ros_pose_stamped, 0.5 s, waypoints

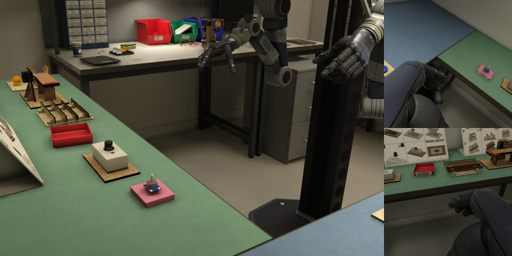R 417 -175 151, 48 45 -75, 79 -60 13, 96, tips 15 -12 123, 21 106 124, 4 106 125, -13 107 122, -28 104 102. L 508 292 247, 51 -61 -60, -72 -69 9, 81, tips 15 12 123, 17 -106 124, 4 -62 110, -12 -64 114, -26 -78 109. Base. Camera 1344 801 435, -60 -72 -36, -77 64 1
right_pose: {position: {x: 0.4175, y: -0.1747, z: 0.1514}, orientation: {x: -0.830, y: -0.435, z: -0.337, w: 0.096}}
right_gripper: {position: 0.0960}
right_thumb: {thumb_x: 0.0149, thumb_y: -0.0120, thumb_z: 0.1231}
right_index: {index_x: 0.0211, index_y: 0.1056, index_z: 0.1242}
right_middle: {middle_x: 0.0039, middle_y: 0.1063, middle_z: 0.1253}
right_ring: {ring_x: -0.0126, ring_y: 0.1067, ring_z: 0.1216}
right_little: {little_x: -0.0282, little_y: 0.1043, little_z: 0.1022}
left_pose: {position: {x: 0.5082, y: 0.2924, z: 0.2472}, orientation: {x: 0.831, y: -0.331, z: 0.394, w: 0.212}}
left_gripper: {position: 0.0808}
left_thumb: {thumb_x: 0.0150, thumb_y: 0.0120, thumb_z: 0.1231}
left_index: {index_x: 0.0175, index_y: -0.1056, index_z: 0.1240}
left_middle: {middle_x: 0.0040, middle_y: -0.0621, middle_z: 0.1102}
left_ring: {ring_x: -0.0123, ring_y: -0.0641, ring_z: 0.1143}
left_little: {little_x: -0.0259, little_y: -0.0782, little_z: 0.1088}
base: {forward: 0.0000, left: 0.0000, turn_left: 0.000}

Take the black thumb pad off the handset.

left_pose: {position: {x: 0.5082, y: 0.2924, z: 0.2473}, orientation: {x: 0.831, y: -0.331, z: 0.394, w: 0.212}}
left_gripper: {position: 0.0715}
left_thumb: {thumb_x: 0.0150, thumb_y: 0.0119, thumb_z: 0.1231}
left_index: {index_x: 0.0157, index_y: -0.1056, index_z: 0.1242}
left_middle: {middle_x: 0.0060, middle_y: -0.0433, middle_z: 0.0740}
left_ring: {ring_x: -0.0102, ring_y: -0.0403, ring_z: 0.0663}
left_little: {little_x: -0.0209, little_y: -0.0388, little_z: 0.0605}
